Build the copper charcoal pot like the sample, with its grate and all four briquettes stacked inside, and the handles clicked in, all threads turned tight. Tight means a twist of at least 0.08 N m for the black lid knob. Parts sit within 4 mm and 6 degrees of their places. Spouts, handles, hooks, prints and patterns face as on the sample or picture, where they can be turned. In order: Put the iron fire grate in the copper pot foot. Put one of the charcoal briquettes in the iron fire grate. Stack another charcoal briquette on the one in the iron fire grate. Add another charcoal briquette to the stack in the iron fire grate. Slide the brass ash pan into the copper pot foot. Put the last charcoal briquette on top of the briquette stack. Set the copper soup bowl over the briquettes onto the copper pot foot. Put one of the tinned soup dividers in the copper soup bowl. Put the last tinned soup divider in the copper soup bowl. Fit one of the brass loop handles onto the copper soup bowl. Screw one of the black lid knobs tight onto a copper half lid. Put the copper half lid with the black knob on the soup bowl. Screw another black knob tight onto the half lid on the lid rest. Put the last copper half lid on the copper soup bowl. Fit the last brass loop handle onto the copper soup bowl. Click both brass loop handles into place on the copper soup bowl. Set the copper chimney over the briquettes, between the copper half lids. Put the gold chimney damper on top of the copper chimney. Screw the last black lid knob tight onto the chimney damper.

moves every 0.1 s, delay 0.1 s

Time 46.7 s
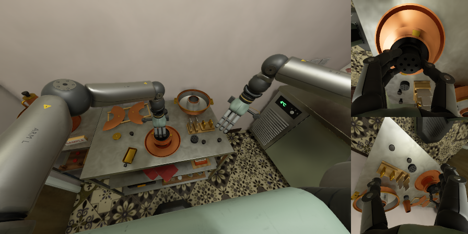C548 R570623352473596492444478420126t500425645i523574647m500574647r477574647e631545297 L479652355499600498492502600047t500532645i523475645m500467646r477475645e431551309 E490548

R506490507503495492500e489483511
R507490506503495493500e489482509
R508490506502496493500e490484508
R508490505502497493500e491486507
R508490505502497494500e492486505
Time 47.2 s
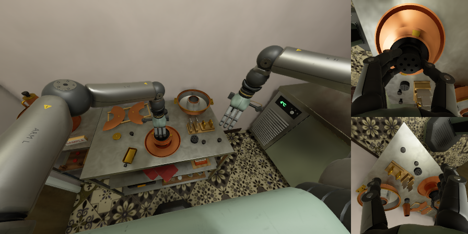C548 R575619356487599496450490414126t500425645i523574647m500574647r477574647e626536300 L479652355499600497492502600047t500532645i523475645m500467646r477475645e431551309 E490548

R508491504502498494500e493487504
R508491503502498495500e493488504
R507492503502499496500e494490503
R505493502501499496500e494492503
R504494501501499497500e495494503
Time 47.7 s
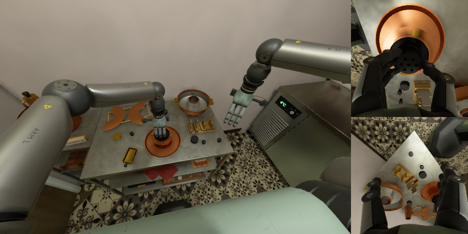C548 R580615359497600499453497412126t500425645i523574647m500574647r477574647e624530301 L479652355499600497492502600047t500532645i523475645m500467646r477475645e431551309 E490548

R502496500e496496503
R501497499500500499500
hold
hold
R499499499
